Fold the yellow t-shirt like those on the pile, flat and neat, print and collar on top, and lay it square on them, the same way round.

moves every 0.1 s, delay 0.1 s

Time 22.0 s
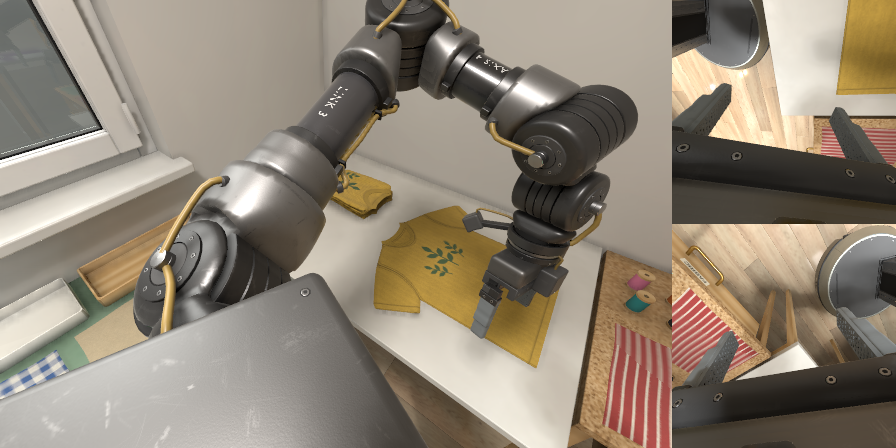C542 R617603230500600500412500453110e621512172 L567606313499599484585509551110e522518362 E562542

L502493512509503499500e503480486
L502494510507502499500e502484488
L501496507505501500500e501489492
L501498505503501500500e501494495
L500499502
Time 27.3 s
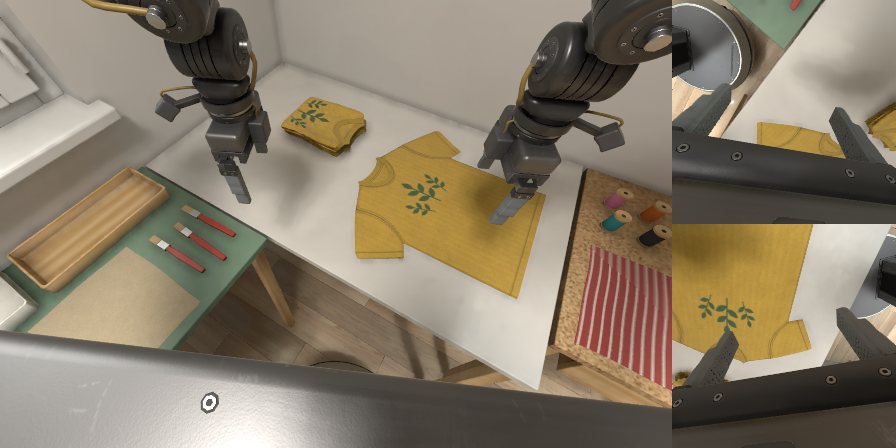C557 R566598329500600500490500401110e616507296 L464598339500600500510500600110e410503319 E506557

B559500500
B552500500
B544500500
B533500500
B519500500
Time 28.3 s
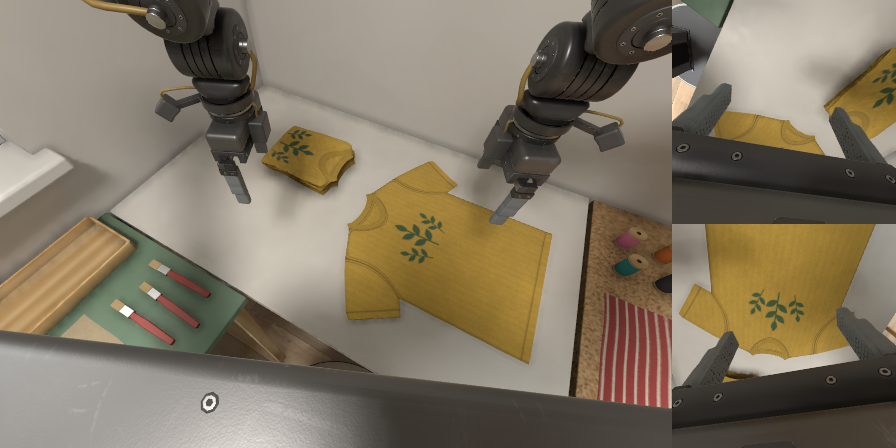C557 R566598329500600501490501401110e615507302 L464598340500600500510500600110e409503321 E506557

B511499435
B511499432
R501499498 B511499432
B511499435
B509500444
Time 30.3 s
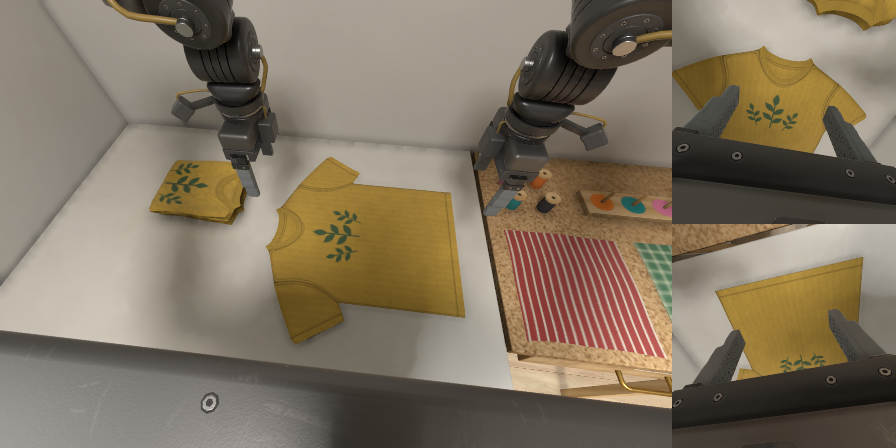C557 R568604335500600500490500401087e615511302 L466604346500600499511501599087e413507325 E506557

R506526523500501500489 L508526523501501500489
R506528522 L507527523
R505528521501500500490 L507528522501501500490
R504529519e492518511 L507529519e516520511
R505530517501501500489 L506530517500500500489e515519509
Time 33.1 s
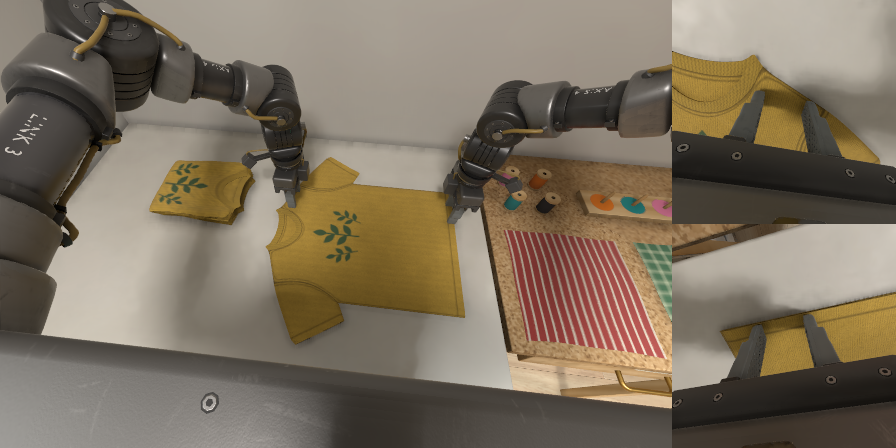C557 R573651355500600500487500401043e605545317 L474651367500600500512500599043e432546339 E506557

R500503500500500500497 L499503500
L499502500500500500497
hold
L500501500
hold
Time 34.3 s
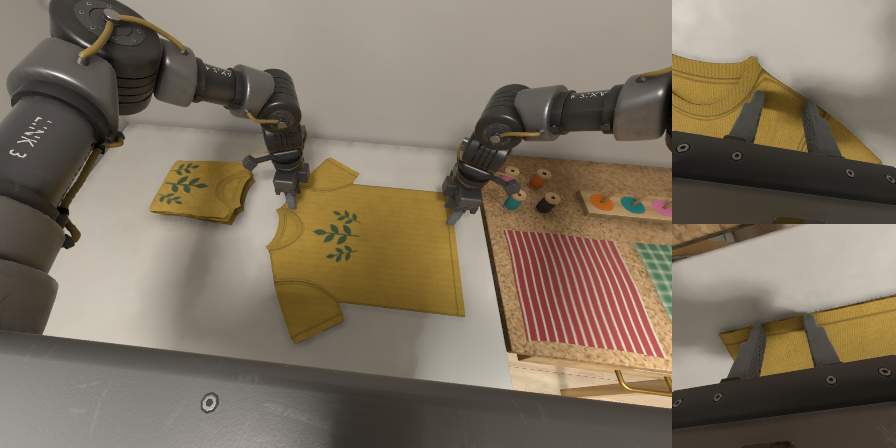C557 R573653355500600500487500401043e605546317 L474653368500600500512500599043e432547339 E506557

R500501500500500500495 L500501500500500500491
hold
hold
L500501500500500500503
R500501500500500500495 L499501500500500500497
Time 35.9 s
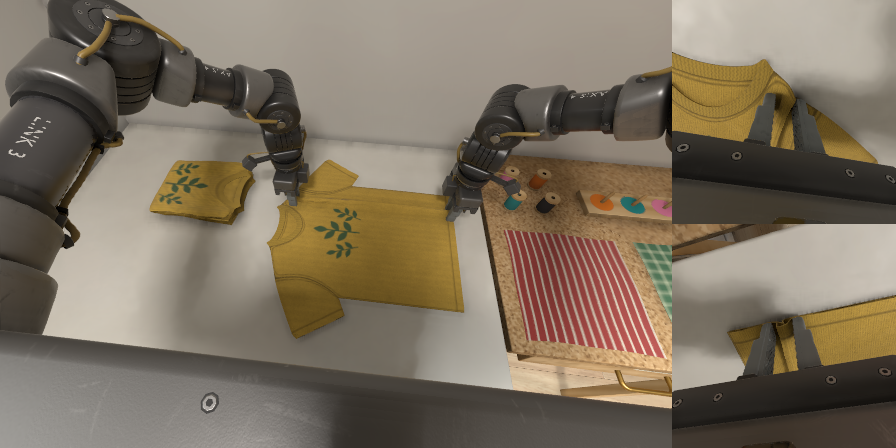C557 R573653355500600500487500401021e605546317 L473653368500600500512500599020e432547339 E506557

hold
hold
R500501500500500500495 L500501500500500500495
hold
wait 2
R500501500500500500495 L500501500500500500494
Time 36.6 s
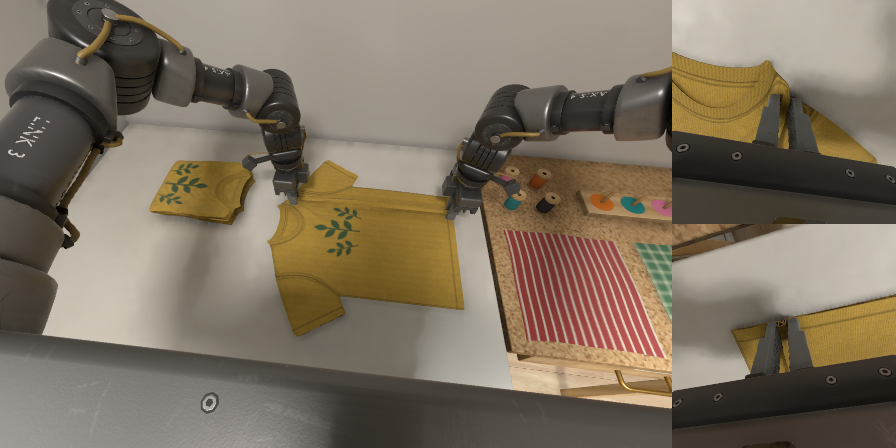C557 R573653355500600500488500401011e605546317 L473653367500600500512500599011e432547339 E506557

R500501500500500500495 L500501501500500500494
hold
L500502500
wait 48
R500500500 L500500500
R501498501 L500498500
R501495501 L500495500
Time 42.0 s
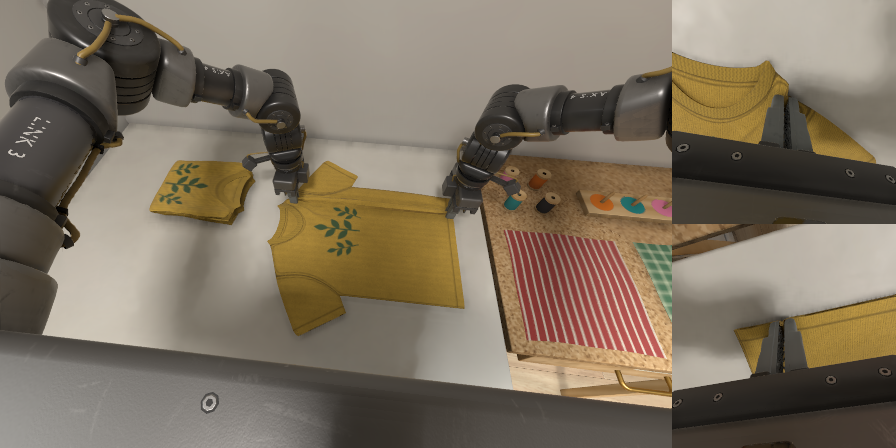C557 R573653355500600500488500401004e605546317 L473652368500600500512500599003e432547339 E506557

R501490502 L500491501
R500486502 L500486501
R500483502500499500500 L500483501
R501480503 L500480501500499500500e494492499
R501477504 L499477502e494492499
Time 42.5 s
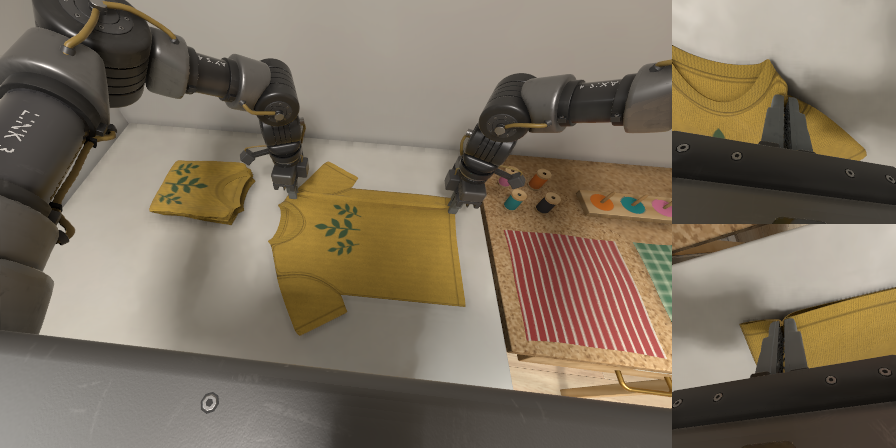C557 R573647356500600500488500401004e606543317 L473647368500600500512500599003e431543339 E506557

R501473505501500500500 L499474503501499500500e494486498
R501471505502500500500 L500471505502500500500
R502468506503500499500 L500469505503500500500
R501466508504500499500e501474494 L501466507504500500500
R501466509504500499500 L500466508504500500500
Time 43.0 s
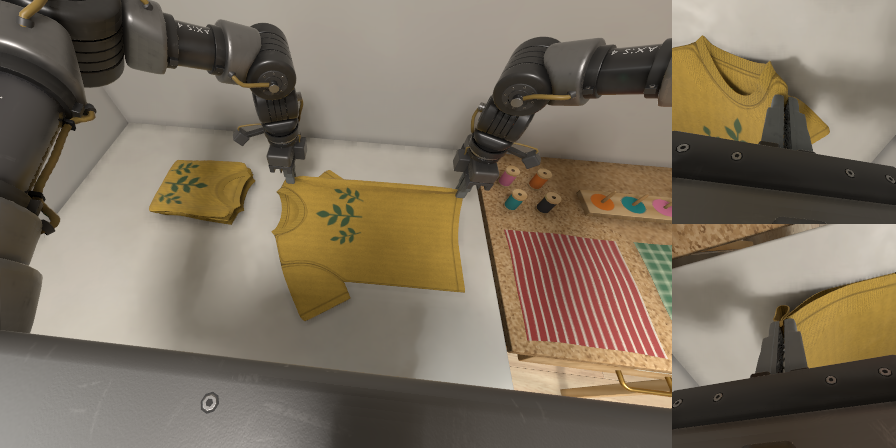C557 R574633359500600503488503401004e607534315 L473633370500600503511497599003e428535337 E506557

R501466510504500499500 L501466509504500499500
R501466510504500500500 L501466510504500499500
R501467510504500500500 L501467511504500500500
R502467511504500499500 L502467512504500500500
R502468511504500499500 L502468512505500500500
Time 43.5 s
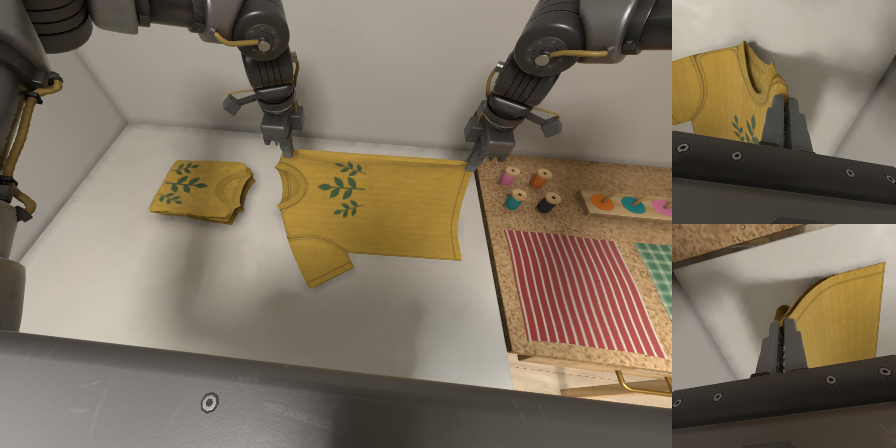C557 R574616364501599510489510401004e608522311 L474616374501600510511490599003e426525335 E506557

R501468512504500500500 L502468513505500500500e503479493
R501469512505500500500 L502469513504500500500e504480493
R502469512505500499500 L502468513505500499500e503481493
R502469513505500499500 L501469513505500499500e501483493
R501469514505500499500 L501469514506500499500
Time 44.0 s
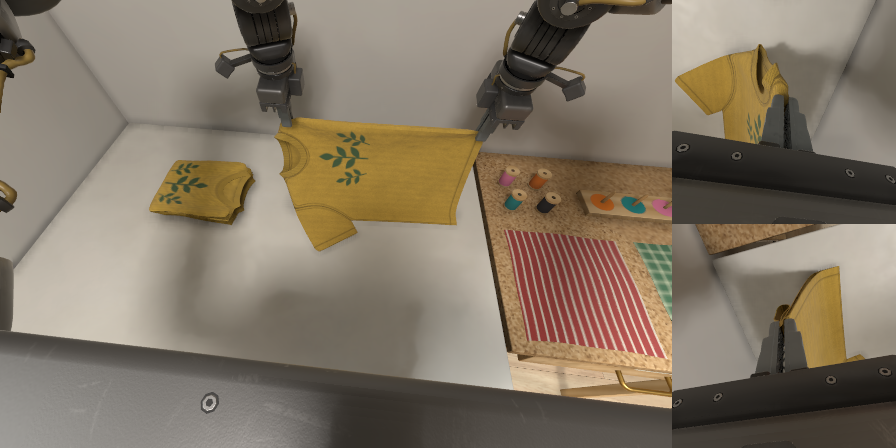C557 R575600370502598518489518402004e607514308 L475600381502598518511482598003e427515332 E506557

R501469514506500499500 L501470514506500500500
R501470515506500499500e494483494 L502469515506500500500
R502470515506500499500 L502470515506500500500
R502471515506500499500 L502471516506500499500
R502472516506500499500 L501473517505500499500
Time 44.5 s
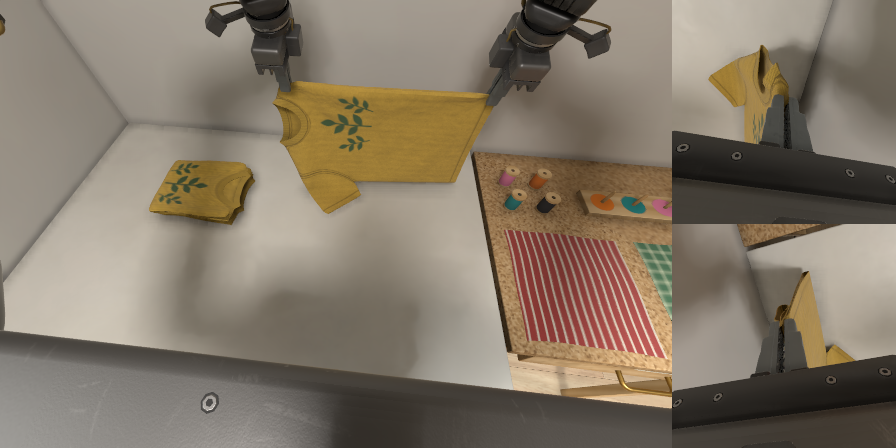C557 R575585377503596527489527404004e604506306 L476585388503596527511473595003e429507328 E506557

R502475517505500499500 L502475517505500499500
R502477517505500499500 L502478516505500500500
R502480516505500500500 L502480516505500500500
R502482514505500500500 L502481515505500499500
R502484514505500499500 L502484514505500499500
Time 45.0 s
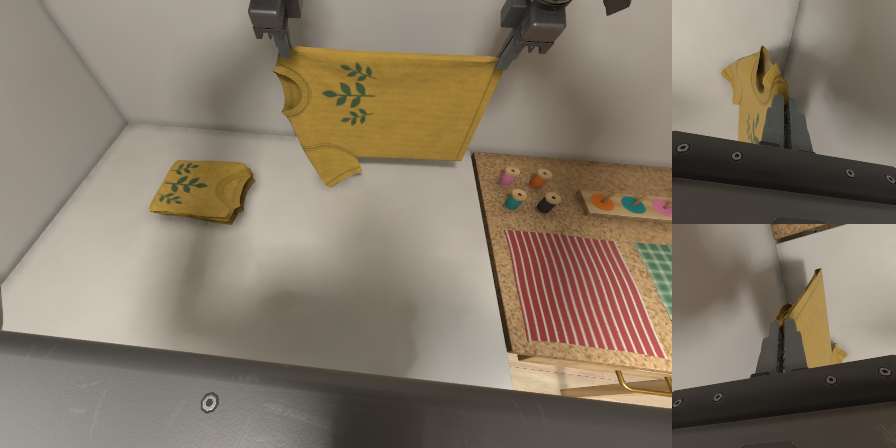C557 R576572385504593536490536407004e600502305 L477573397504593535511465593003e433503326 E506557

R502486514505500499500 L501486514505500500500
R501488514504500499500 L501488514504500500500
R502489513504500500500 L501489513504500499500
R502490512503500500500 L502491512504500499500
R501492510503500500500 L501492511503500500500
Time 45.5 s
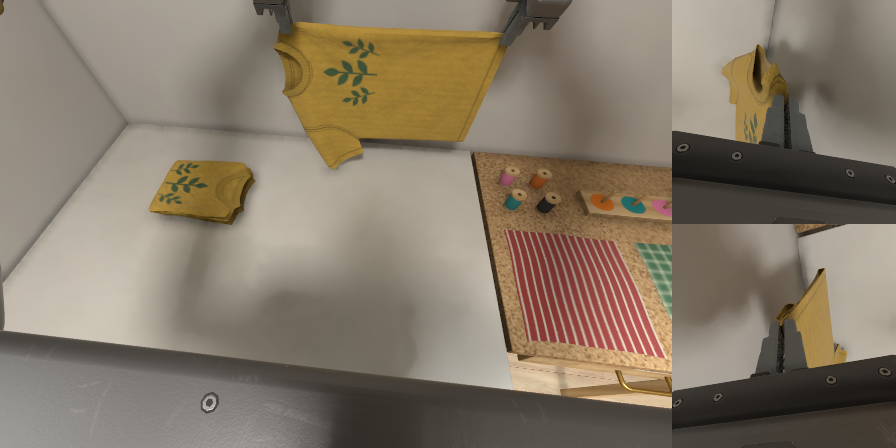C557 R577566392505590542490543410004e597501305 L477566404505591542511458590003e436502326 E506557

R500493509503500499500 L501493509503500500500
R501495508 L501494508
R501496506502500500500 L501496506502499500500
R501497505 L500497505
R501497503 L500498503501500500500
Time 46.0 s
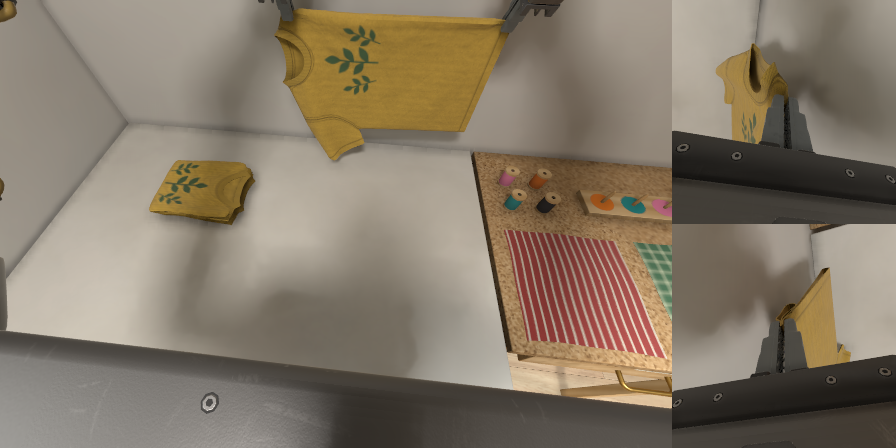C557 R578563397505589546490546412004e595501306 L478562408505589546510454588003e439502326 E506557

R500498502
L500499500
hold
hold
hold
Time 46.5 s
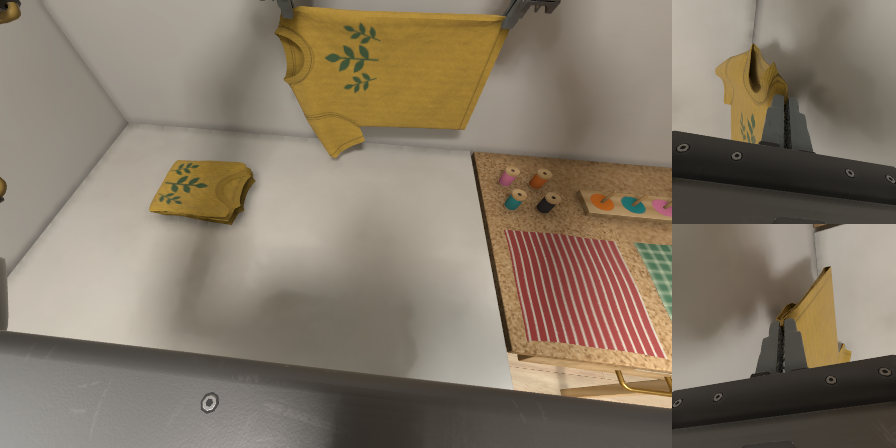C557 R578562398505588547490547412004e594501307 L478562409505588547510453588003e439502326 E506557

hold
hold
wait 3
R500502500 L500502500
R500505499 L500505500
R500510498 L499511499
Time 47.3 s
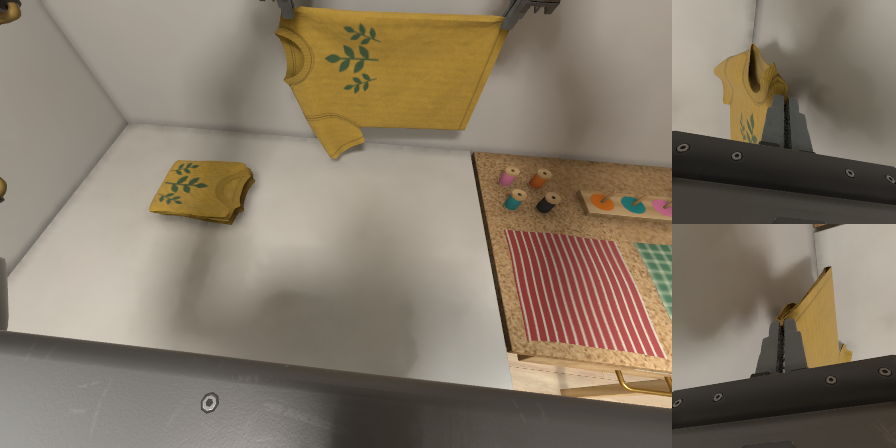C557 R578562398505588547490547412004e594501307 L478562409505588547510453588003e439502326 E506557

R500514497 L499514497e492502501
R499515492e510501497 L499515492
R498513486 L498513486
R498510477 L497510477
R497509471 L496508471
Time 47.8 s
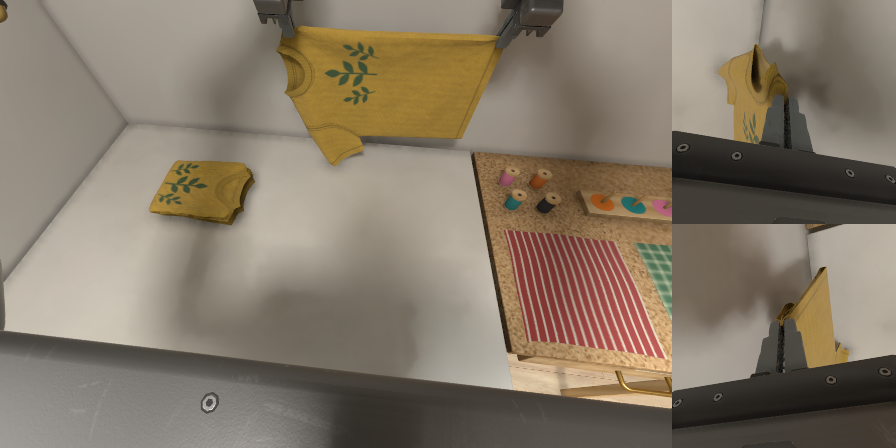C557 R577569394505588547490547412004e599502306 L478569405505588547510453588003e435504326 E506557

R496510469 L496509469
R497511472 L497511471499500500500
R497513474499500500500 L497513474
R498514475 L497514476498500500500
R497514476498500500500e510500493 L497515476e489499497
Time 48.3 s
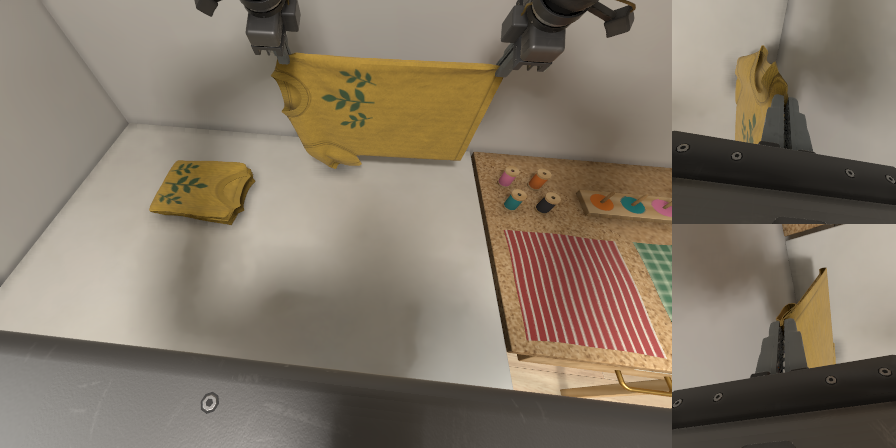C557 R576575380505588546490547412004e609502300 L476575391505588546510453588003e424502325 E506557

R497515476e508500494 L497515476
R497515476 L497515476499500500500
R498516477499500500500 L497515477
R498517478 L497517477
R498518478 L497518478499500501500
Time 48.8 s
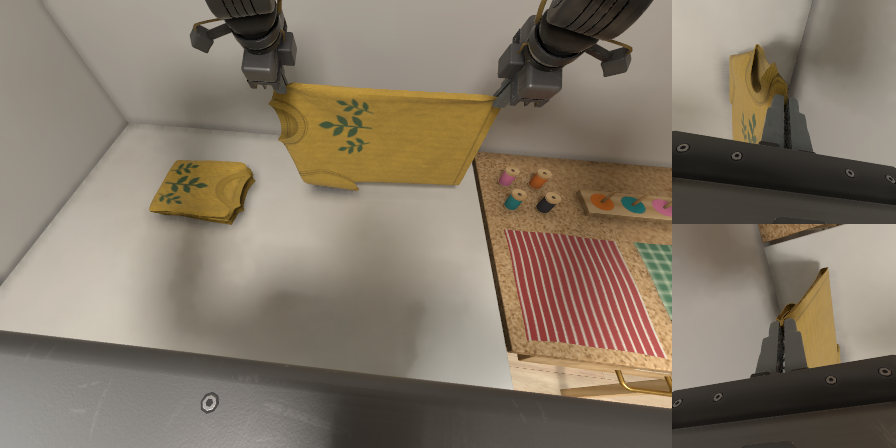C557 R575583368505589545490545411004e614503298 L475582379505589545510455589003e418503324 E506557

R497518478499500500500 L497519478498500501500
R497518478498500500500 L497518478
R498519479 L497519479499500500500
R498519480 L498519480
R498518482499500500500e503505501 L498518482499500500500
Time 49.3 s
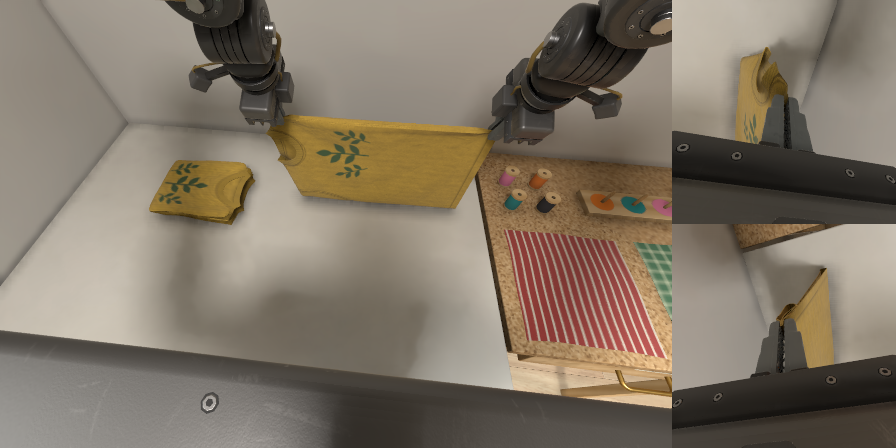C557 R573592357505590543490544411004e617506297 L473592368505590543510456589003e416506325 E506557

R498516485e501503502 L498516485
R498513488 L498513488499500500500
R498510490 L499510491
R499507493499500500500 L499507493
R500504496 L500504496
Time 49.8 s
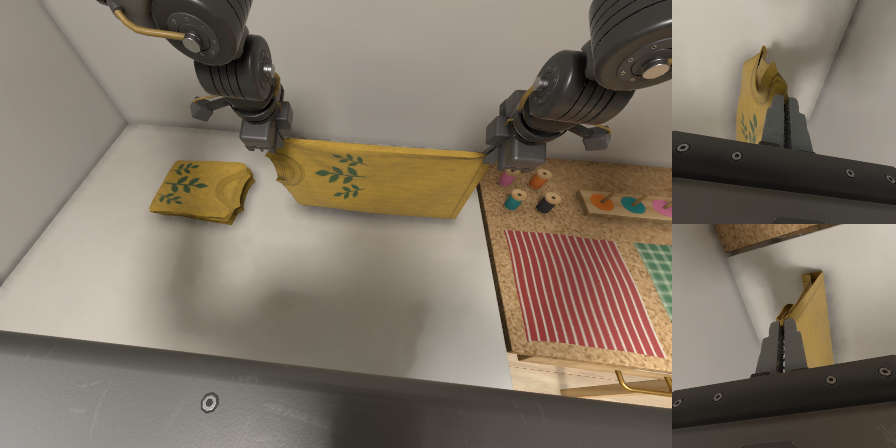C557 R572599350505590543490543410004e618509298 L473599362505590542510457590003e415510327 E506557

R500502498 L500502498
hold
R500500500
hold
hold
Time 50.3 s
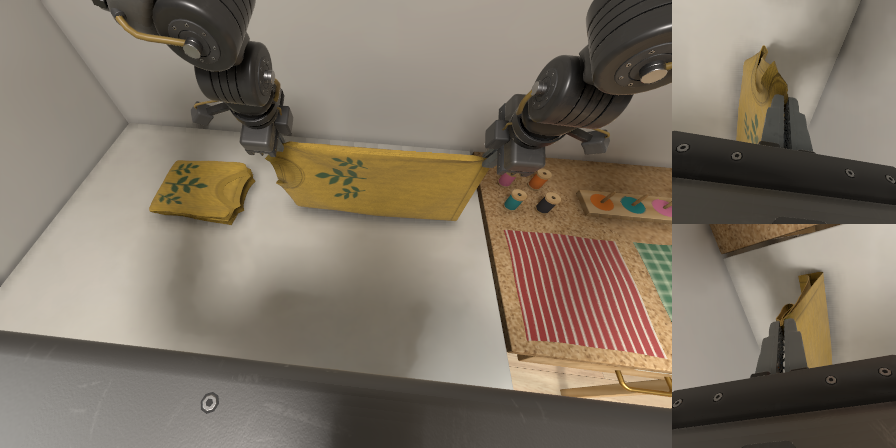C557 R572600350505591542490542410004e618509299 L473600361505590542511457590003e415510327 E506557

hold
hold
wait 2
R500501498 L499501498
R500504496 L499504496
R499508492 L499508492499500500500
